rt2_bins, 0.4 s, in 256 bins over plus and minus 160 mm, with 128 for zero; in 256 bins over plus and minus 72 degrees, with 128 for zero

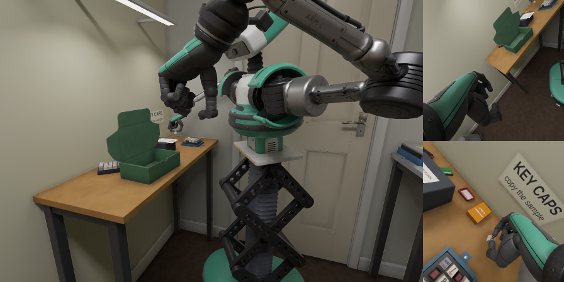R 328 -626 68, 0 0 -100, 97 -24 0, 4, tips 18 32 107, 18 58 108, 7 44 68, -10 40 60, -21 40 55. L 328 438 327, 1 0 -100, -65 76 -1, 16, tips 17 -25 107, 17 -69 108, 7 -43 74, -10 -40 66, -21 -39 60. Base. Camera 372 829 392, -19 -95 -26, -98 20 0

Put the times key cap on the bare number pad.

0 135 174 131 128 128 116 255 128 128 128 128 128 128 128 128 126 128 129 126 128 128 126 128 128 128 128 128 128 212 128 128 128 128 128 128 128 128 128 128 128 128 128 128 128 128 128 128
